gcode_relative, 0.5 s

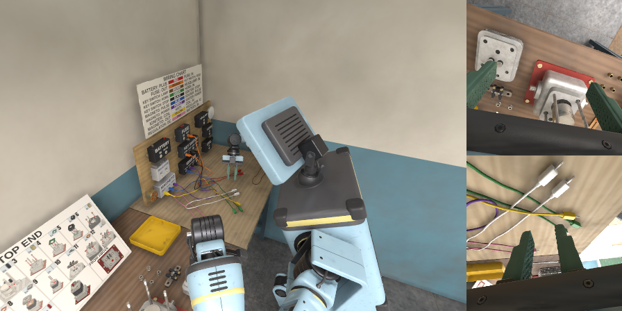R 461 -318 101, -11 52 -84, -98 -21 0, 27. L 340 335 229, 0 0 -100, -1 100 0, 110. Base. Camera 194 680 870, 22 -83 -52, -96 -28 4

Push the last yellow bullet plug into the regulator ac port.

T1 G91 G1 X-17.2 Y39.6 Z-12.4 A-2.6 B-0.9 C32.1 S26.9
